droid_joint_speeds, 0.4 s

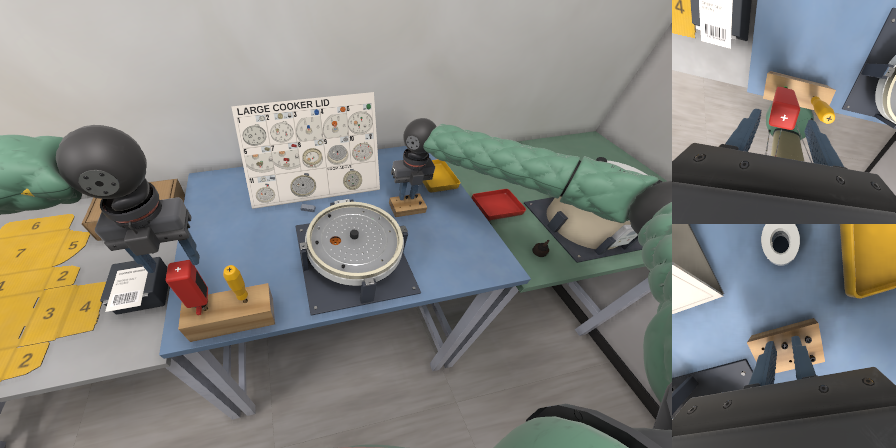R joints 61 52 -73 95 72 -84 42, 797 -350 40, 0 0 -100, -2 -100 0, 23. L joints 94 61 -97 142 -92 86 -96, 493 214 251, 0 0 -100, 6 -100 0, 62. Torso joints 782. Base. Head -10 48. Camera 141 -14 690, 66 -11 -74, -17 -99 0

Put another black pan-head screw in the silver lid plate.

[0.00, 0.00, 0.00, 0.00, 0.00, 0.00, 0.00, 1.00, 0.00, 0.00, 0.00, 0.00, 0.00, 0.00, 0.00, 0.43, 0.000, 0.000, 0.000, 0.000, 0.00, 0.00]
